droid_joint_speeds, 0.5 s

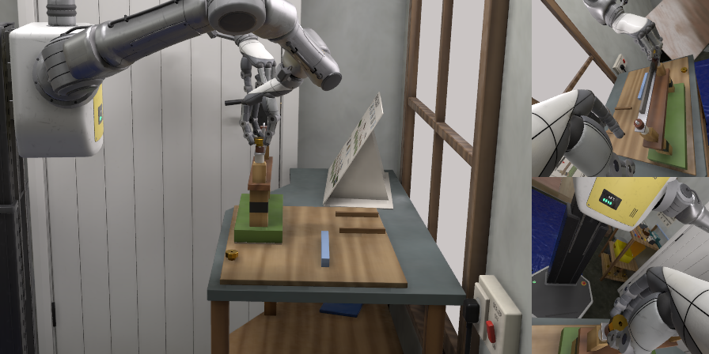R joints 106 58 -114 99 -28 66 73, 489 -110 254, 0 0 -100, -76 65 0, 18, tips 16 33 134, 26 65 135, 7 69 135, -11 61 131. L joints 65 81 -46 134 97 -60 10, 524 201 306, 0 0 -100, -50 87 0, 20, tips 14 -26 134, 16 -76 135, 7 -47 80, -11 -43 71. Torso joints 717. Camera 232 -1849 609, 15 96 -25, 99 -15 1

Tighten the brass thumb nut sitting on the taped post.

[0.00, 0.01, 0.00, 0.01, 0.00, -0.02, 0.04, 0.95, -0.004, -0.062, 0.023, 0.010, 0.037, 0.015, 0.002, 0.028, 0.010, 0.000, 0.000, 0.000, 0.00, 0.00, 0.00, 0.00, 0.00, 0.00, 0.00, 0.80, 0.000, 0.000, 0.000, 0.000, 0.000, 0.000, 0.000, 0.000, 0.000, 0.000, 0.000, 0.000, 0.000]
